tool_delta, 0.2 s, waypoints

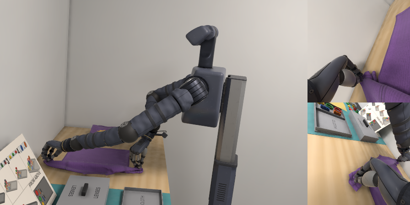R -6 701 1694, 6 100 1, -70 5 -71, 0, tips 15 40 126, 20 53 126, 4 51 126, -12 47 121, -28 49 109. L -473 701 1687, -53 85 5, 64 43 -63, 0, tips 12 -38 125, 18 -50 125, 3 -50 125, -12 -47 122, -27 -49 109. Base. Camera 1536, 2 21 98, 100 -9 0

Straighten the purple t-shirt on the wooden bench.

R496498506499500500500t503527489i499482493m501492496r500500500l500500500 L503500503499500500500t506475490i501513495m501504498r500500500l500499500
